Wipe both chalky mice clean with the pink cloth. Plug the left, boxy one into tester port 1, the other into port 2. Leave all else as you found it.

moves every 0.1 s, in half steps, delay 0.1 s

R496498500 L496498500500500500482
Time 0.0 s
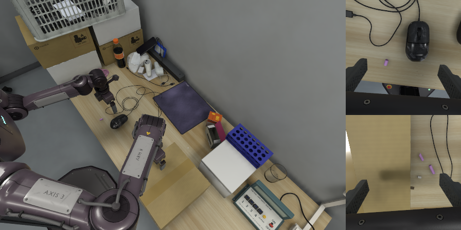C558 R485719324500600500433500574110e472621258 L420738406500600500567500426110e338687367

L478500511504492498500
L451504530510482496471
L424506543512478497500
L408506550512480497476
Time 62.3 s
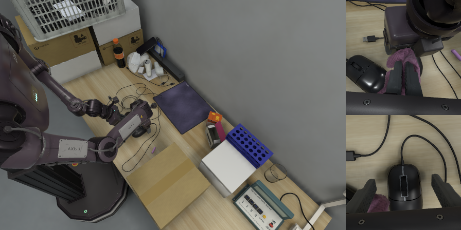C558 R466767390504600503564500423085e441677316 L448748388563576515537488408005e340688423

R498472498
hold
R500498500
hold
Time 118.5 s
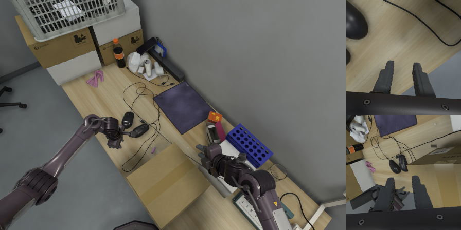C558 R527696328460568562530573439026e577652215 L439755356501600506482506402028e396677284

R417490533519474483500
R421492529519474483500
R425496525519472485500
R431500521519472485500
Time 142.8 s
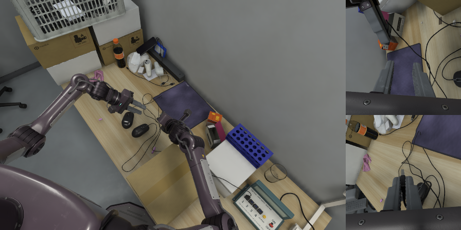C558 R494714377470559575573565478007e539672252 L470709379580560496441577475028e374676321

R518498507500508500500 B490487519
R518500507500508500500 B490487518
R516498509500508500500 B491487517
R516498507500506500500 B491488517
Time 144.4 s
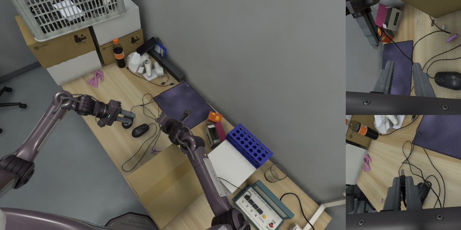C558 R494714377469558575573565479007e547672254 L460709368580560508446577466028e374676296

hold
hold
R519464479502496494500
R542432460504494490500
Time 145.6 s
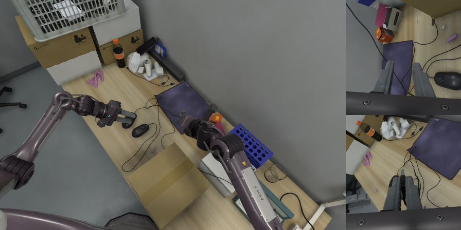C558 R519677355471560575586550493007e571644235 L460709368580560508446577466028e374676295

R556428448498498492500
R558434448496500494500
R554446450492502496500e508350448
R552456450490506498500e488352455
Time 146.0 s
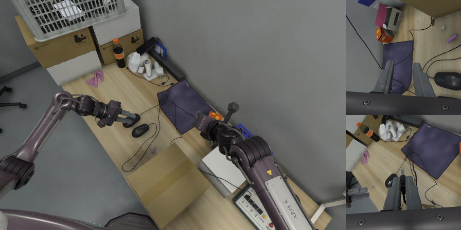C558 R531663345474563573588546491007e575615223 L460709367579560508446577466028e374676295

R558460448488510502500
R569462441484516503500
R575468437480520505500
R575476437476522509500
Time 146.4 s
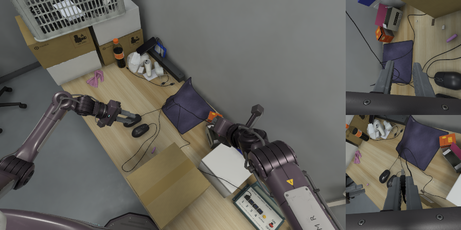C558 R546656333480571568585547476007e568591211 L460709368580560508446577466028e374676295

R558484450480518509500
R525492475490510504500
R504498492
R496500498
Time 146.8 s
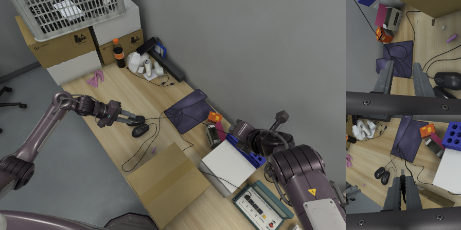C558 R554654327483576562581547464007e565587207 L460709368579560508446577466028e374676295

hold
hold
hold
hold
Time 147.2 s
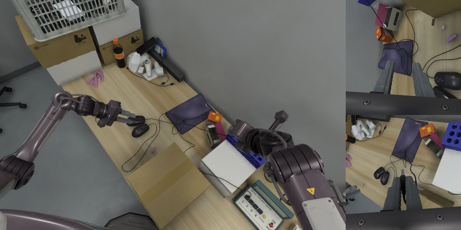C558 R554654327483576562581547464007e564587207 L460709368579560508446577466028e374676295

hold
hold
hold
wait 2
R515510483496512510500
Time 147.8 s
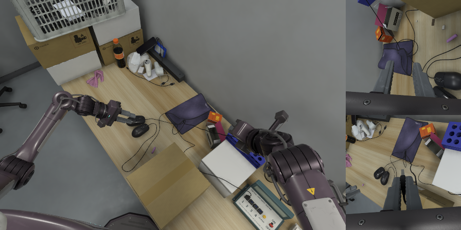C558 R554654327483576562581547464007e565587207 L460709368579560508446577466028e374676295

R531522467491524518500
R538528462489528522500
R538528462489528522500
R538528464489528522500
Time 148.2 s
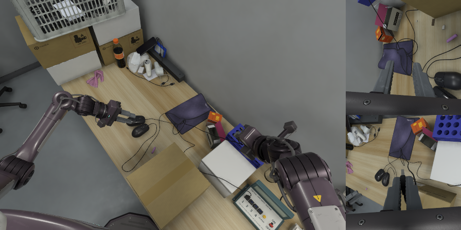C558 R560658322483578561569553451007e563587204 L460709368579560508446577466028e374676295

R538528464489528522500
R536530463489528522500
R536530463489528522500
R535532465489528522500
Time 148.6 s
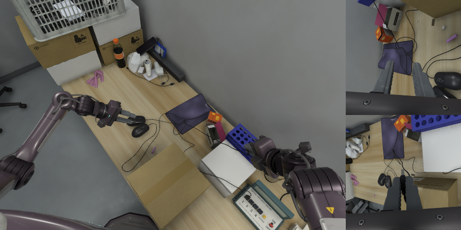C558 R569666313482580557544559432007e562588201 L460709368579560508446577466028e374676295

R535534465489528522500
R533538467489528522500
R531540467489528520500
R529544469489528520500
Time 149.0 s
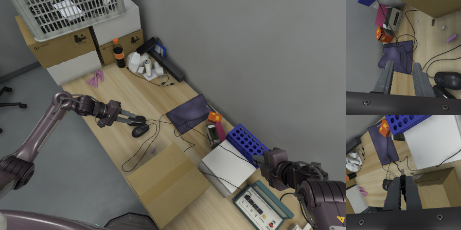C558 R578674306481581555518558420007e563590201 L460709368579560508446577466028e374676295

R529546469489528522500
R527550471489528522500
R527554471489530522500
R525558473489530522500
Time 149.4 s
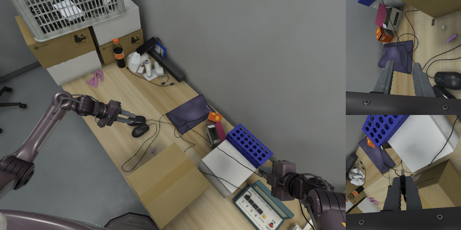C558 R585685300479583552490551415007e565594202 L460709368579560508446577466028e374676295

R525558473489528522500
R525558473489528520500
R525558473489528520500
R525560475491528522500
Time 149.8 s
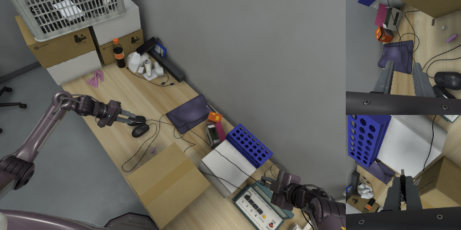C558 R590697295476583550467542415007e568598205 L460709368579560508446577466028e374676295

R525566475491528522500
R523572477489528522500
R521580479489528520500
R519588481489528520500
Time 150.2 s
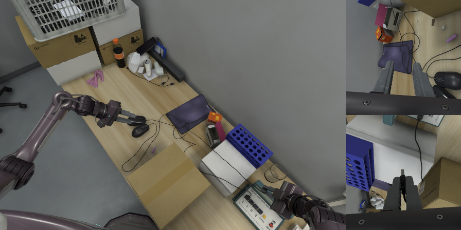C558 R597714290472583549441526424007e572608212 L460709368579560508446577466028e374676295

R517594483491528520500
R513594487493522516500
R508588490494516512500
R504574494496510508500
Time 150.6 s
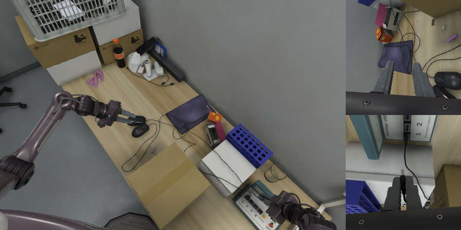C558 R600733287470582549426513434007e574618219 L460709368579560508446577466028e374676295

R500562496498506502500
R498556496
R498550498
R498530498
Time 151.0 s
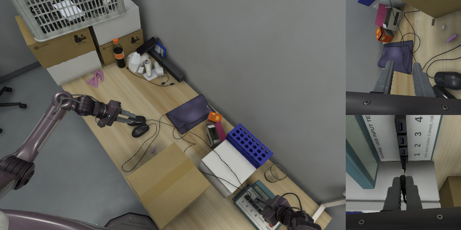C558 R601748286470582549423508437007e574630226 L460709368579560508446577466028e374676295

hold
R498498498
hold
R498498500502500500500
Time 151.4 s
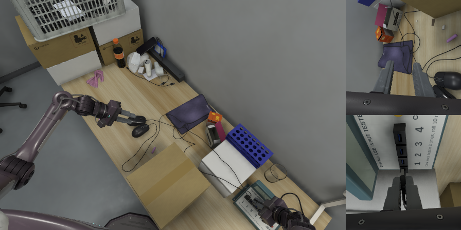C558 R601752286470582549423509437007e574634228 L460709368579560508446577466028e374676295

R498508502508500496500
R498518504514498495500
R496518500514498497500
R496512498508500496500
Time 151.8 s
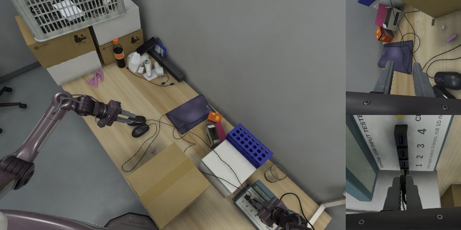C558 R601755287471580553423514437007e573637228 L460709368579560508446577466028e374676295

R496508498
R498506500502500500500
R498502498
R496500496
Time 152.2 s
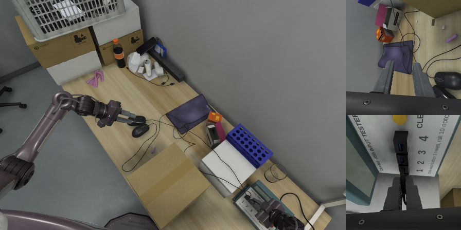C558 R601757287472578556423517438007e572641229 L460709368580560508446577466028e374676295

R496500494
R494500492
R497500488
R500500488498500500500
